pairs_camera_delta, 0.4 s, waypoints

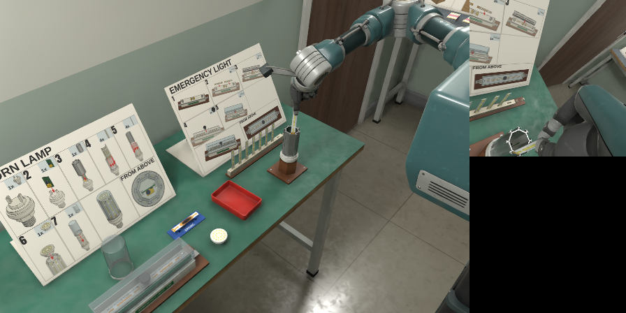R 171 -133 1101, 1 73 69, 12 -68 72, 0, tips 15 39 124, 17 51 125, 6 45 64, -10 42 58, -21 41 53. Base. Camera 874, 0 -76 -66

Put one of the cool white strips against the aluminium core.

position x=+0 y=+4 z=+2 rotation rx=+0.0 ry=+0.0 rz=+0.0 thumb thumb_x=+1 thumb_y=+8 thumb_z=-3 index index_x=+1 index_y=-8 index_z=-3 middle middle_x=+0 middle_y=+0 middle_z=+0 ring ring_x=+0 ring_y=+0 ring_z=+0 little little_x=+1 little_y=+0 little_z=+0 | base forward=+0 left=+0 turn_left=+0.0
